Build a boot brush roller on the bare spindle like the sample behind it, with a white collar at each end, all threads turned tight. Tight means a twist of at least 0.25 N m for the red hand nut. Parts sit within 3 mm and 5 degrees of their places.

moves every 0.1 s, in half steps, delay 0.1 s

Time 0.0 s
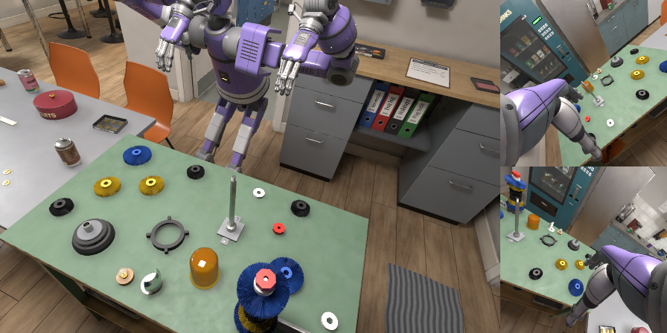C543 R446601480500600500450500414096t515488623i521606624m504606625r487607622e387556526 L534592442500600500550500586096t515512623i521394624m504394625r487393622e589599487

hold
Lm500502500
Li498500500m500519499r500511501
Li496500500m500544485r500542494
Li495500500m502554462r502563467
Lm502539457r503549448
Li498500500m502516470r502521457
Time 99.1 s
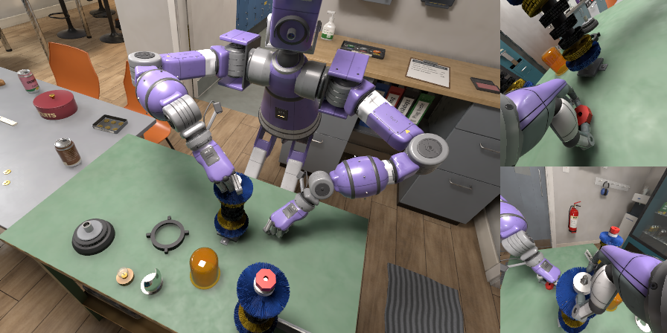C543 R499633376535592518546500411031t516515607i516579608m506544574r490541565e429596450 L537691377500600500587500549019t517478606i517430607m506457570r490460562e628614394

R463476500t499503500i500496499m500500499 L498442499t500491497m500500497r500499497
R445474504500502500500t499500500i500499500m500500501 L497418501500498500500
R430480514503504499500t500502500i500498500m500499500e479492538 L495404502500492500500m500500497r500499498
R418486523502504501500t500500499i500501500m500500501 L491394500500486500500
R411490533500506500500 L484390500500480500500e491456492
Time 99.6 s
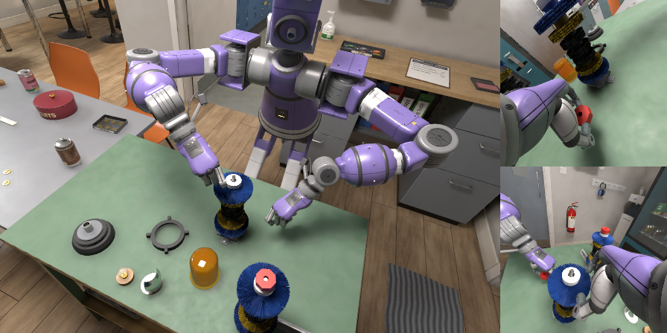C543 R487628377535592518545500411029t516516607i516577608m506543574r490540566e426594455 L537674377500600500586501551019t517478607i517430608m506457565r490459558e631606395

R412496538500506500500t500499500 L477396501501474498500m500499499r500499499e476456482
R410498546500504500500 L473404499501466498500e464458475
R417500550500504500500 L473418499500462500500e453460474
R429502545502504501500 L472432500500462500500e451462473
R442500538502504501500 L472442500500464500500e443464475
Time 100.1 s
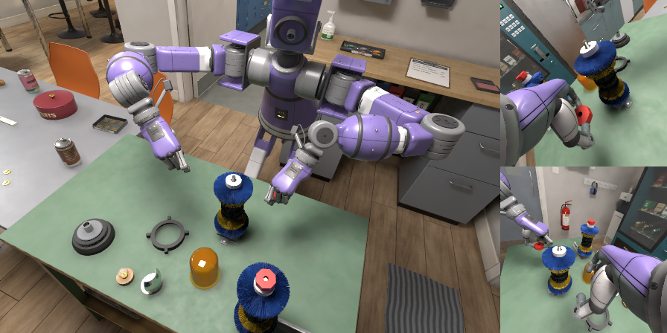C543 R464627388536592516540500409030t516516607i516578608m506544575r490540566e418596472 L531647377500600500569500572020t517478607i517430608m506456563r490458556e624595391

R455502527 L471450498500462500500e440462476
R471502518 L471454498498462499500
R482500511500502500500 L470454500498462499500
R490502506 L472456500500462500500
R495500502 L472456500500464500500
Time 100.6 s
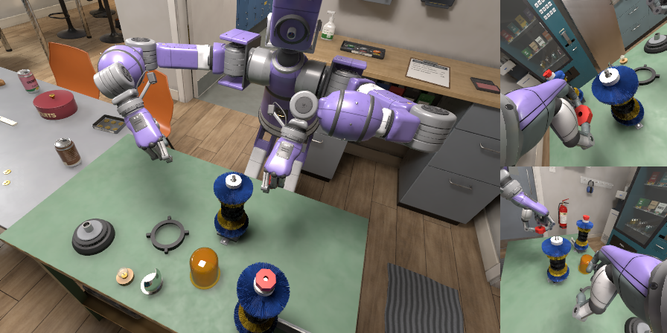C543 R453627395536592515538500408030t516516607i516578608m506544575r490540566e417597481 L523633377500600499540501592020t517478607i517430608m506456563r490458556e608585384

L470458500500462500500
L469464499500462500500e429460499
L466470499500462500500e430464502
L466478499500462500500e431458509
L463484500500462500500e430456514
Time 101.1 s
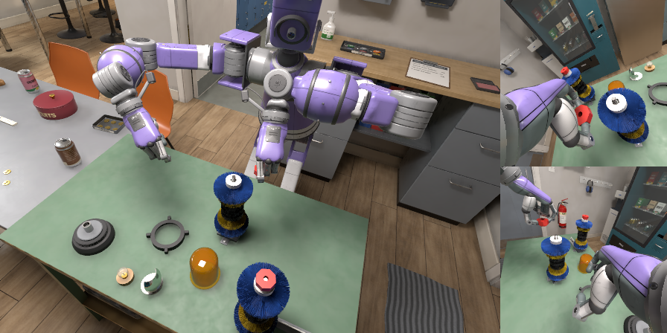C543 R452627395536592515538500408030t516516607i516578608m506544575r490540566e417597481 L515623377500600500506500600020t517478607i517430608m506456563r490458556e591576383

L463490500498462499500e429454520
L462498499498462499500e429466520
L459506500500462500500e428472522
L459512500500466500500e430480523
L466512499500472500500e445490517
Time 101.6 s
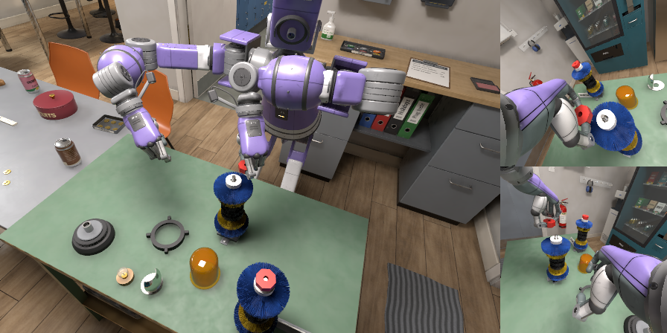C543 R452627395536592515538500408030t516516607i516578608m506544575r490540566e417597481 L505621377500600500470500595020t517478607i517430608m506456563r490458556e571566388

L475512500500480500500
L487508499500488500500
L494506499500492500500
L496504500
L497504501
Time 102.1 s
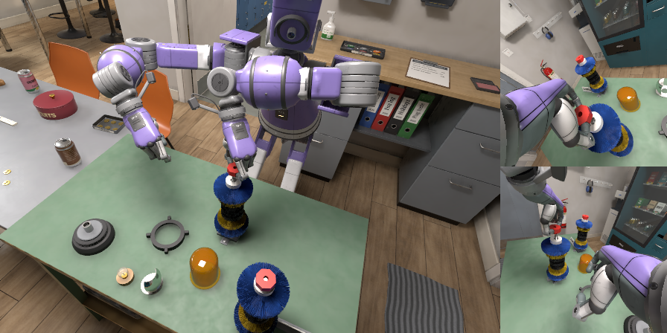C543 R452627395536592515538500408030t516516607i516578608m506544575r490540566e417597481 L499624376500600500454500589020t517478607i517430608m506456563r490458556e561565391

hold
L500502500
L500502500
L500502500
L500502500
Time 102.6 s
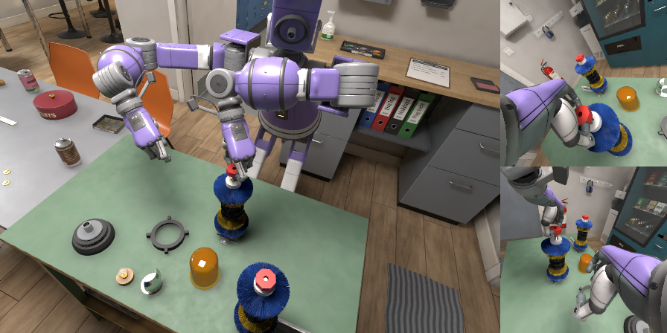C543 R452627395536592515538500408030t516516607i516578608m506544575r490540566e417597481 L499625376500600500454500589020t517478607i517430608m506456563r490458556e561566390

hold
hold
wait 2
L499502497
L499504497
L498508499
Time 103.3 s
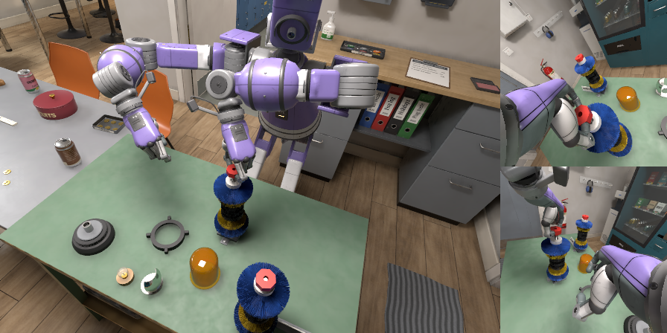C543 R452627395536592515538500408030t516516607i516578608m506544575r490540566e417597481 L499625376500600500454500589020t517478607i517430608m506456563r490458556e561566390

L499510502
L500512500
L500512500
L500512500
L500508500
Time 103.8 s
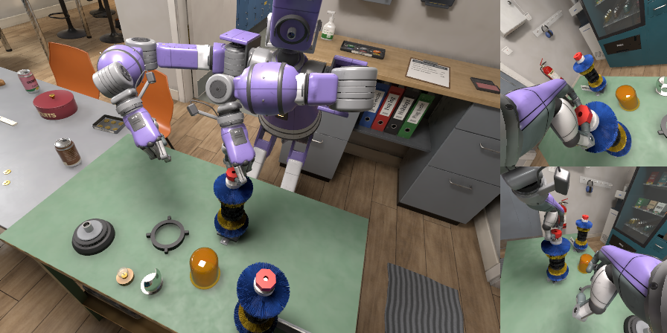C543 R452627395536592515538500408030t516516607i516578608m506544575r490540566e417597481 L499628376500600500454500589020t517478607i517430608m506456563r490458556e560568390

hold
hold
L500502500500532500500t499489496i502513495m500499499r500499499
L500502500500566500500t499488496i502514495
L500502500502586501500t500488496e573500484
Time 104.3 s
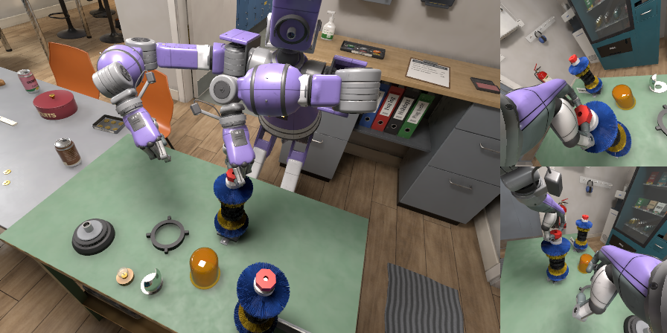C543 R452627395536592515538500408030t516516607i516578608m506544575r490540566e417597481 L499628376500600500468500595020t517477606i517430608m506455563r490457556e562568389

L500502500502594501500
L498502499500598500500e589516484
R500500500 L498502499500598500500
L497502501500598500500
L497502501500598500500e574536491
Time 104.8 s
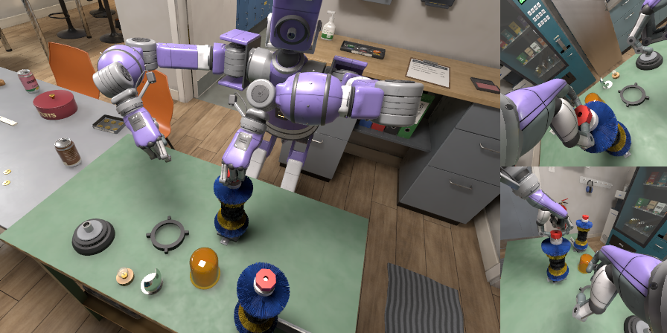C543 R452627395536592515538500408030t516516607i516578608m506544575r490540566e417597481 L499628376500600500552500586020t517477607i517430608m506455562r490457555e584571385

L497502501502598501500
L497502501502594501500
L497502501500592500500
L497502501500594500500
L497502501502594501500
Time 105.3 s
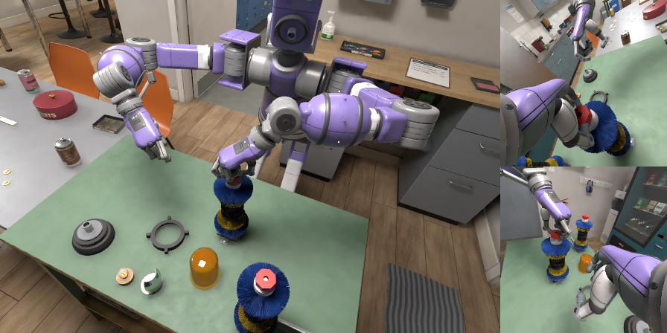C543 R452627395536592515538500407030t516516607i516578608m506544575r490540566e417597481 L498628376501600499599500514020t517477607i517430608m506455562r490457555e597582382

L497502501502596501500e459542486
L496502503500594500500
L498502503500584500500t500489496i502512495
L498502503502554501500t500495498i501505498
Lt499500500i500499500
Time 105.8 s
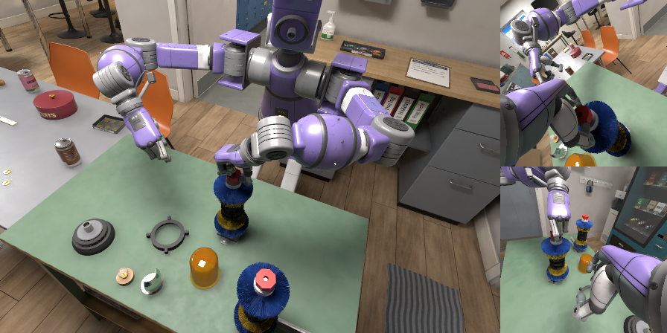C543 R452627395536592515538500408030t516516607i516578608m506544575r490540566e417597481 L498628376499600500579500439020t517478607i517430608m506455562r490457555e586593379

L498504503501484498500t499501500
L499504502499452497500t499502500i500498500e539484504
L500502500499422497500t500503500i500498500
L500500500500404500500t499504500i499495500m500500501r500500501e563452515
L501498503502402501500t499508502i499492500m500501505r500502505
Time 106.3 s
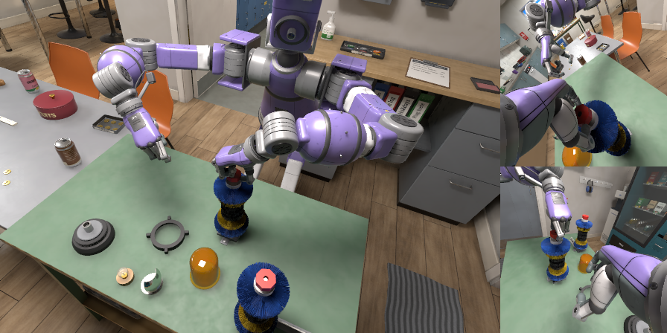C543 R452627395536592515538500408030t516516607i516578608m506544575r490540566e417597481 L498629376501600499596499472025t516481607i517427608m506455562r490457555e591591380

L501498503502404501500m500501506r500501505e528434520
L500500500500408500500t500502501i500497500m500500506r500501505
L501500498500408500500t501498499m500500506r500501505e484454512
L500498500499406502500t500498499m500501505r500501505e468484500
L500500500500400500500r500501504
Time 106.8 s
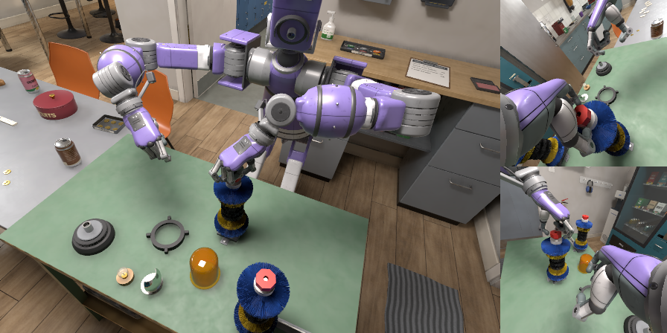C543 R452627395536592515538500408030t516516607i516578608m506544575r490540566e416597481 L499629376500600500583500555033t516486608i516421608m506456572r490459563e595576384

L500500500500392500500m500500502
L500498500498386499500m500500501
L502500501498388499500e398468519
L502500501501388498500e395468528
L502500501501386498500t501498499i500502499
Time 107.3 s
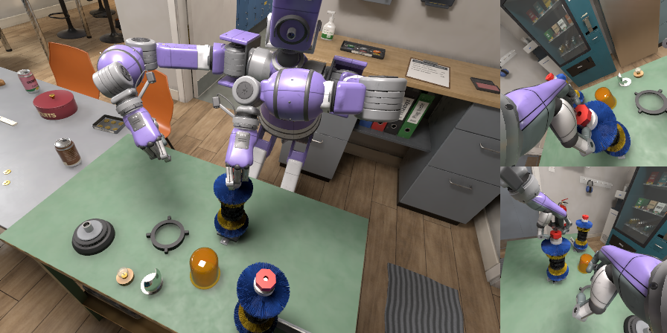C543 R452627395536592515538500408030t516516607i516578608m506544575r490540566e417597481 L499629376499600500500500600032t515485608i516421608m506456574r490460566e575570386

L501500503501386498500t501493499i501508499e404496529
L500502504501390498500t501488499i501512500e412492535
L498500503501424498500t501489499i501512500
L499498502498468499500t500497500i501509500
L502500501500494500500t501501499i501504498m500500499r500500499
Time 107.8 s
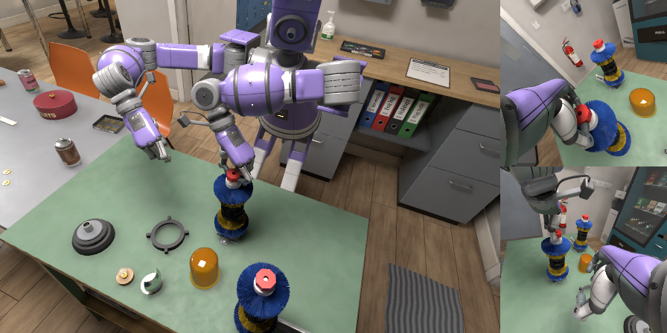C543 R452627395536592515538500408030t516516607i516578608m506544575r490540566e417597481 L499629376500600500424500565019t516477607i517429609m506456574r490460566e553567393

Lt501495497i502508495m500500497r500500497
L499500502500504500500t501489496i502511494
L497498501500530500500m500500497r500500497
L498498499500564500500t501487497i502513495m500500497r500500497e542484491
L498498499500592500500m500500497r500500497
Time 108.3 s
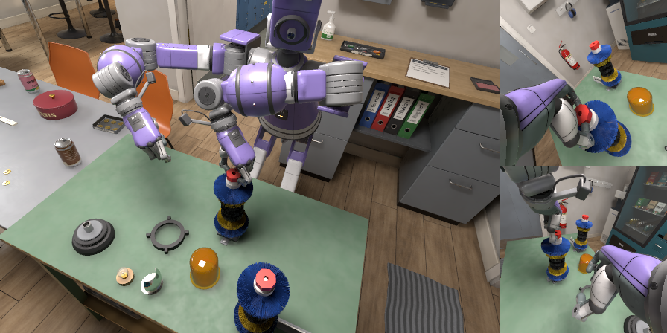C543 R452627395536592515538500408030t516516607i516578608m506544575r490540566e417597481 L499629376500600500434500575019t517477606i517431607m506456570r490459562e554567393

L498498499500606500500m500500497r500500497e584486481
L498498499500612500500t501488496m500500497r500499497
L498500499500612500500e602512477
L498500499500610500500i502514494m500500497r500499498
L497498501500612500500e599534482
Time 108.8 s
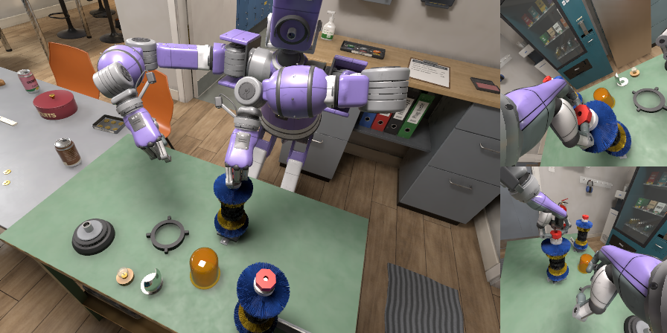C543 R452627395536592515538500408030t516516607i516578608m506544575r490540566e417597481 L499629376500600500526500597019t516477607i517431608m506456566r490458558e576566388

L497500501502606501500m500499498r500499498
L497498501502602501500
L497498501500598500500e546540491
L496498503500594500500
L496498503500592500500e501562482
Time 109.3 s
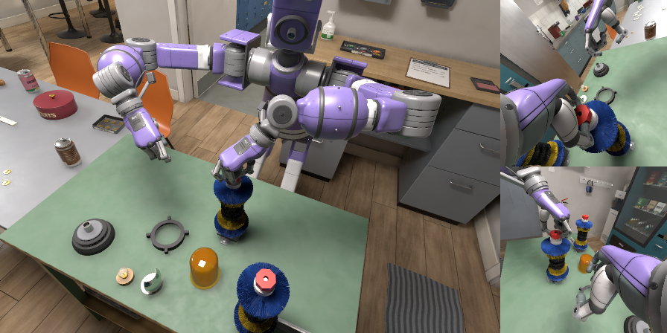C543 R452627395536592515538500407030t516516607i516578608m506544575r490540566e417597481 L499629376500600500593500536019t516477607i517431608m506455564r490457556e596576384

L496498503500596500500e482592474
L498498503500600500500
L498498503500600500500
L498498503500592500500t501490496i502512495m500500499
L498500503500562500500t500496498i501505498
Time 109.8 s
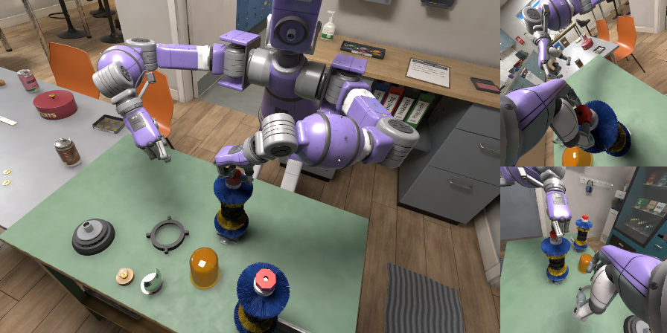C543 R452627395536592515538500407030t516516607i516578608m506544575r490540566e416597481 L498629376500600500587500451019t517477607i517431608m506455564r490457556e589594379

Lt499500500i500499500m500500501
L500500504498484499500t499501500m500500501
L501502503499452497500t499502500i500499500e537484503
L500502500499426497500t500502500i500498500
L500502500499408497500t500504500i499495500
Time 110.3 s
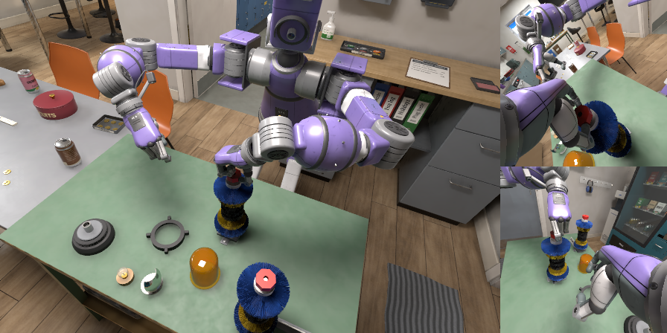C543 R452627395536592515538500408030t516516607i516578608m506544575r490540566e417597481 L498629376500600500590500455023t516480607i517429608m506455564r490457556e587595379

L502502501500402500500t498508502i499492500m500501505r500502505e548456513
L502500501499402502500t498508502m500500506r500503506
L502500501499406502500t500503501m500500506r500502507
L502500501500404500500t501498499m500500505r500500505
L500500500500402500500m500501504
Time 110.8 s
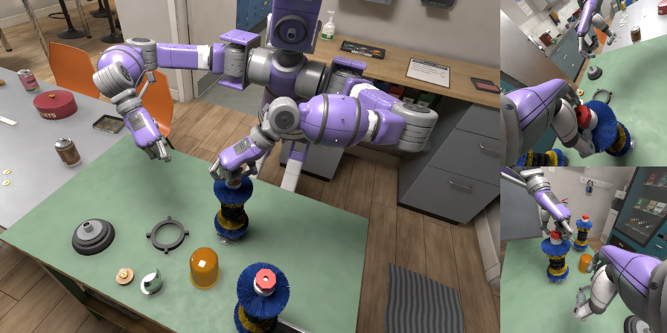C543 R452627395536592515538500408030t516516607i516578608m506544575r490540566e416597481 L498629376500600500591500540034t515488609i516421608m506456570r490460563e597584382

L500498500500398500500r500500502
L500498500500392500500
L500500500500386500500m500500501r500500501e405464511
L500500500500386500500
L501500503499388497500e396478522
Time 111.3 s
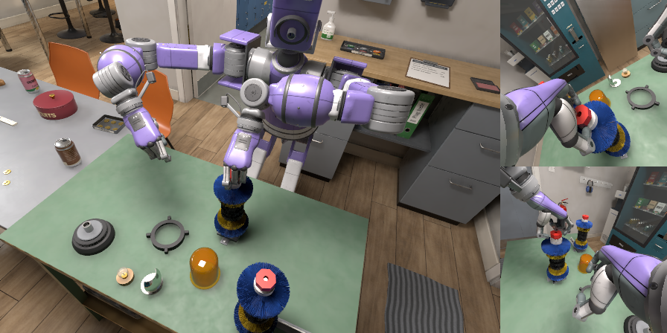C543 R452627395536592515538500408030t516516607i516578608m506544575r490540566e417597481 L499629376499600500518500598032t516485608i516421608m506457574r490460566e580575383

L503502504499386497500t500498499i500502499e397474532
L501500503501388498500t501493498i501508499e406468541
L501500503501394498500t501489499i501512500e415468546
L499498502501428498500t501488499i501512500
L499498502t500498500i500502500e478490515
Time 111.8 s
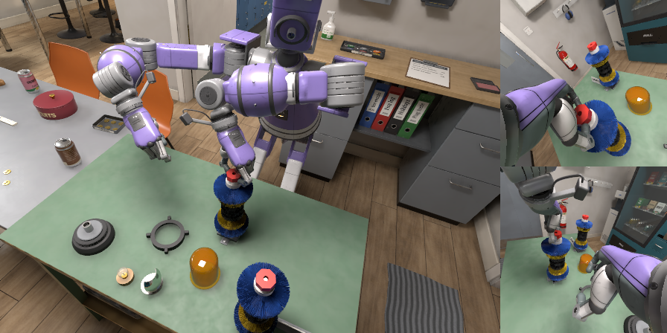C543 R452627395536592515538500408030t516516607i516578608m506544575r490540566e417597481 L499629376500600500427500568021t516478607i517429608m506457574r490460566e555567392

L502500501500496500500t501498498i501505496m500500498r500500498e495496504
Lt501493497i502509495m500500497r500500497e499498502
Lt501489496i502511495m500500497r500500497
L499498502500504500500i502510496m500500497r500500497
L500498500500534500500t501487496i502513495m500500497r500500497
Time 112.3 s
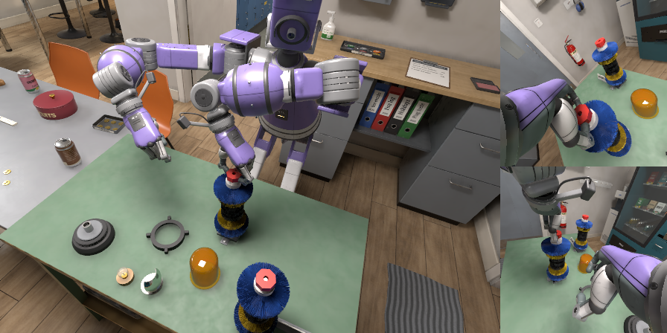C543 R452627395536592515538500408030t516516607i516578608m506544575r490540566e417597481 L499629376500600500424500565019t517477606i517430607m506457571r490460563e552566394

L498498499500568500500m500500497r500500497
L499498497500594500500m500500497r500500497e569484484
L499500497502606501500
L498500499502610501500m500500497r500499498e598500477
L498500499500614500500
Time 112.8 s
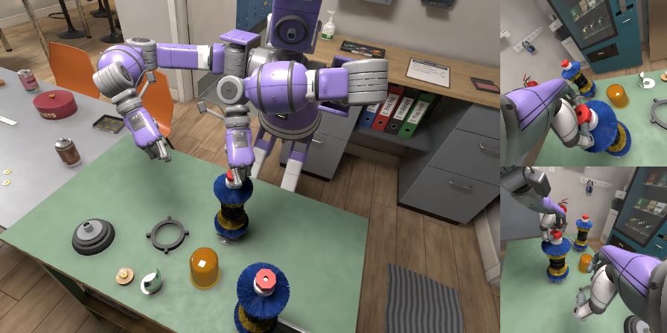C543 R452627395536592515538500408030t516516607i516578608m506544575r490540566e417597481 L499629376500600500487500599019t516477606i517430607m506457567r490460558e566564390

L498500499500612500500i502513495m500500497r500499498e601526479
L497500501502608501500
L497500501502604501500m500499498r500499499e581540486
L497500501500602500500
L496498503500598500500
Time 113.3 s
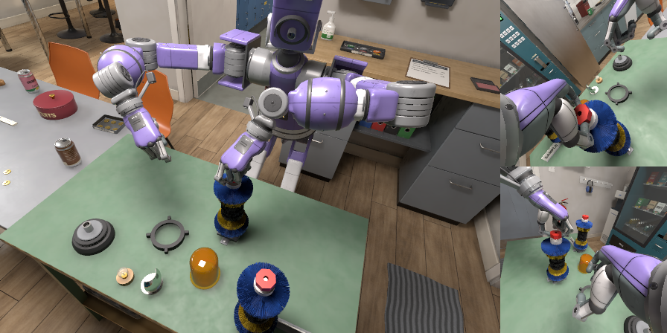C543 R452627395536592515538500408030t516516607i516578608m506544575r490540566e417597481 L499629376500600500577500564019t516477606i517430607m506456563r490458556e591571385

L496498503500594500500
L496498503500592500500e500574479
Re500502500 L496498503500596500500e477598476
L496498503500598500500e454588479
L498498503500596500500
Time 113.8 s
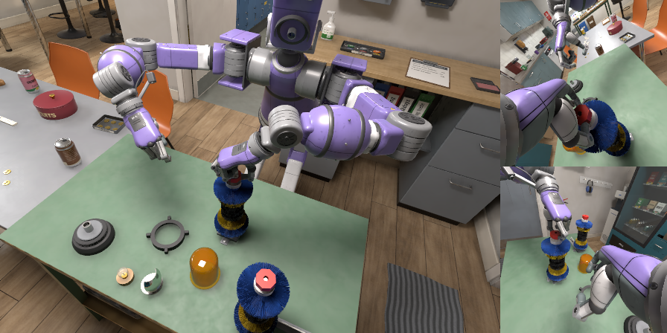C543 R452627395536592515538500407030t516516607i516578608m506544575r490540566e417597481 L498629376500600500599500483019t517477606i517430607m506456563r490458556e595589380

L497498505500592500500t501490497i502510496r500499500
L497500505500560500500t500496499i500504499
L498500503498522499500t499500500i500499500r500501500
L500502504499482497500t499501500r500501500
L499502502499450497500t499502500i500499500e542486503
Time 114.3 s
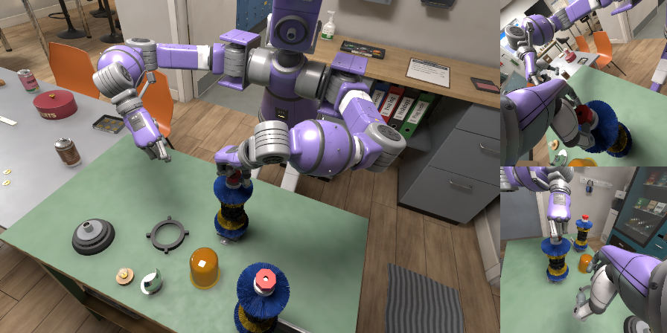C543 R452627395536592515538500408030t516516607i516578608m506544575r490540566e417597481 L498629376499600500578501438021t517478607i517429608m506456563r490458556e583598378

L499502502499422497500t500502500i500498500
L502502501499404497500t499504500i499494500m500500501r500500501
L503500502500398500500t498507501i499493500m500501506r500501505e544454511
L502500501500400500500t498507501m500501508r500502506
L502500501500400500500t501503500m500501507r500502506
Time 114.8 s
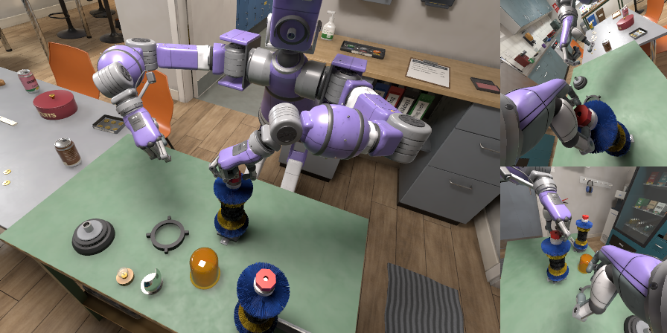C543 R452627395536592515538500408030t516516607i516578608m506544575r490540566e416597481 L498629376500600500599500511031t515485608i516423608m506456566r490459559e595591380

L500500500500400500500t502499499m500500505r500501505
L500498500500394500500m500500504
L500500500500392500500t500499500
L500500500500388500500
L502500501498386499500
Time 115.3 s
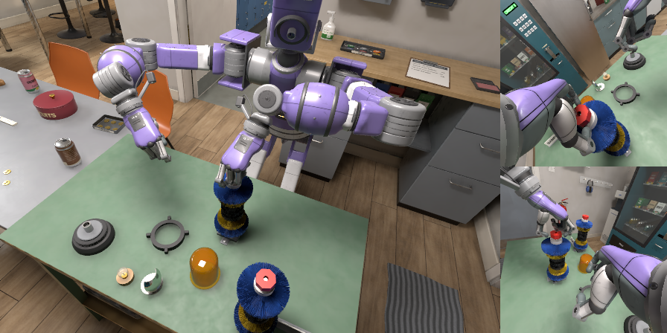C543 R452627395536592515538500408030t516516607i516578608m506544575r490540566e417597481 L499630376500600501549500587031t516485607i516422608m506457574r490460565e588580381

L502500501499386497500e396472518
L501500503501388498500e395456533
L501500503499388497500t501496499i501504500e402448544
L501500503499386497500t501490499i501510500e405454550
L501498503501404498500t501489499i501511500e426464546
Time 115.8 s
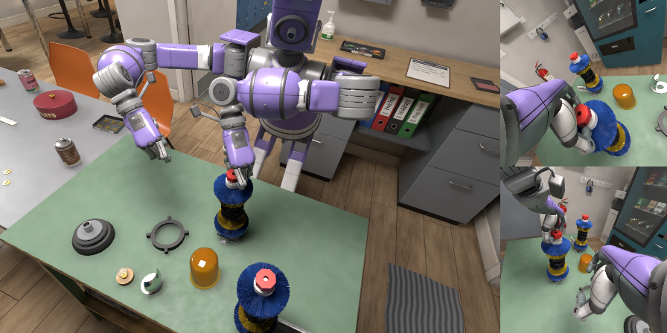C543 R452627395536592515538500408030t516516607i516578608m506544575r490540566e417597481 L499630376500600500450500587028t516483607i516424608m506457574r490460565e562571388

L499498502500446500500t501489500i501512500
Lt500500499i500503498
Lt501496497i502507495m500500497r500499498
Lt501490495i502511493r500500497
L499500502500514500500t501489497i502511495m500500497r500500497
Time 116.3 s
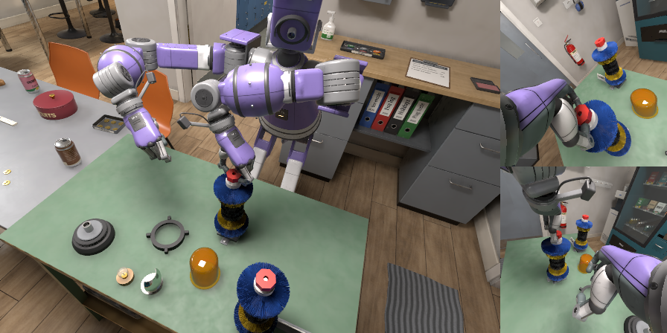C543 R452627395536592515538500408030t516516607i516578608m506544575r490540566e417597481 L499630376500600500424500565020t516478606i517430607m506457572r490460564e552567393

L500498500500548500500t501488497i502513496m500500497r500500497
L501498498500580500500m500500497r500500497
L498498499500600500500m500500497r500500497e573484484
L498498499500608500500i502513495m500500497r500499497
L498500499500612500500e600504478
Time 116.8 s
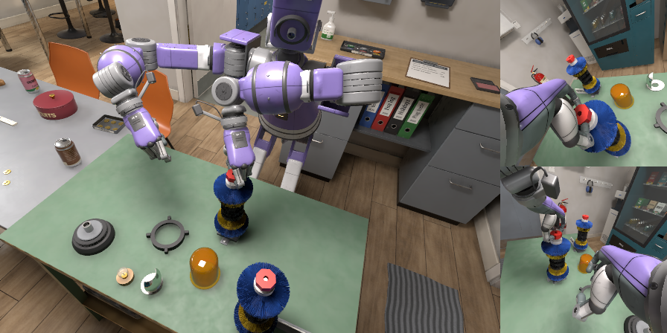C543 R452627395536592515538500408030t516516607i516578608m506544575r490540566e417597481 L499630376500600500475500597019t516477606i517430608m506457568r490460559e563564391

L498500499500610500500m500500497r500499498
L497500501500612500500e600528480
L497500501502610501500
L497500501502604501500t502488496m500499498r500499499
L497500501500600500500e554544489
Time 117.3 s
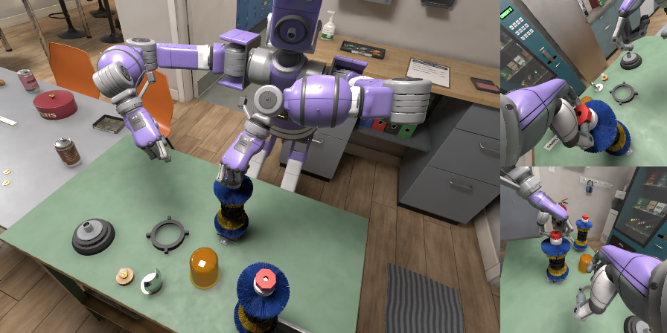C543 R452627395536592515538500407030t516516607i516578608m506544575r490540566e417597481 L499630376500600500569500572019t516477607i517430608m506457564r490458557e588570385

L496500503500594500500
L496498503499590502500
L496498503499592502500e496576479
Re500504500 L496498503500598500500e470588476
L498500503501602498500
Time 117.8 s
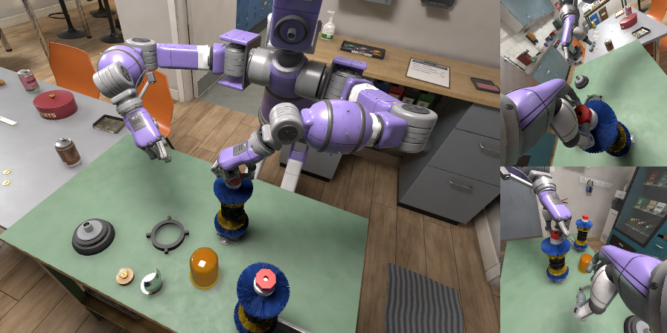C543 R452627395536592515538500407030t516516607i516578608m506544575r490540566e417597481 L498630376500600499600500494019t517477607i517431608m506456563r490458556e596584382

L498500503501598498500
L497500505500580500500t500493498i501508497
L500500504500544500500t500499500i500502500
L500500504499504497500t500501500i500499500
L498502503499468497500t499502500i500499500e524486502
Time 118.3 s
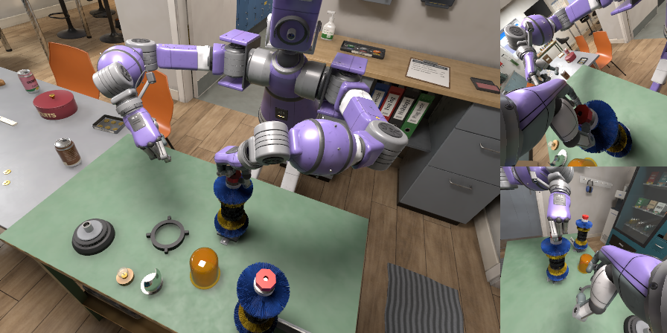C543 R452627395536592515538500408030t516516607i516578608m506544575r490540566e416598481 L498630376499600500577501436021t518478607i517430609m506456563r490458556e584596379

L499502502501438498500t499502499i500498499
L502502501501416498500t500502500i500497500
L502502501498404499500t498507502i499492500m500501503r500501503
L502500501498402499500t498508502m500501506r500501505e538446514
L502498501500404500500t499504501i499496500m500500506r500502506
